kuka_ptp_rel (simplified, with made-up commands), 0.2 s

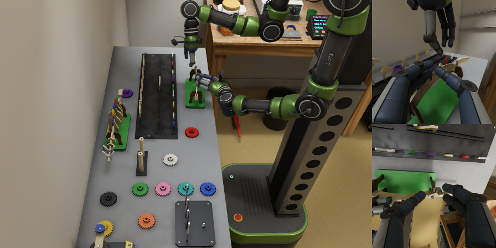R joints 6 -1 105 29 -112 85, 437 -237 1011, -1 -21 -98, 16 -97 21, 32, tips 0 -25 145, 12 24 147, -12 24 147. L joints -36 -10 75 97 -51 -29, 397 -148 988, 67 -74 -8, -74 -65 -17, 3, tips 0 11 146, 12 -10 147, -12 -10 147. Torso joints 830. Base. Camera 549 1067 1945, -6 -69 -72, -100 4 5

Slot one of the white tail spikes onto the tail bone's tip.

R: PTP_REL {A1 -3.74, A2 -2.71, A3 3.02, A4 -6.96, A5 -0.12, A6 -15.71}
L: GRIP(2.8)
